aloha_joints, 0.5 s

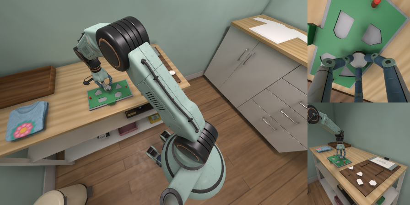R joints -4 35 76 0 59 28, 568 40 44, -1 0 -100, 92 -40 -1, 33, tips 0 -23 146, 22 12 146, -23 13 146. Torso joints 210. Base. Camera 22 160 592, 35 -38 -86, -74 -67 0
[-0.067, 0.610, 1.323, -0.009, 1.037, 0.480, 0.23, 0.000, -0.023, 0.146, 0.022, 0.012, 0.146, -0.023, 0.013, 0.146, 0.210, 0.000, 0.000, 0.000]

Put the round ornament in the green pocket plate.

[-0.064, 0.621, 1.324, -0.006, 1.023, 0.476, 0.13, 0.000, -0.019, 0.144, 0.017, 0.010, 0.144, -0.016, 0.010, 0.143, 0.210, 0.000, 0.000, 0.000]
